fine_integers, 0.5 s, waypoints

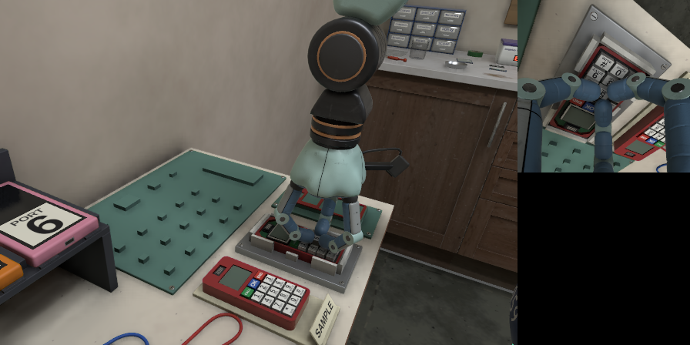R 326 5 26, 0 1 -100, 0 100 1, 9, tips 0 -12 133, 11 6 132, -12 6 133. Base. Camera 252 431 345, 33 -82 -46, -92 -40 6
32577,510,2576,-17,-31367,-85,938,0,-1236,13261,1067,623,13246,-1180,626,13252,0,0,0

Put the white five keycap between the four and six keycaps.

32638,514,2333,-26,-31382,-84,0,0,-1023,13138,720,472,13050,-776,419,12961,-15,-14,0
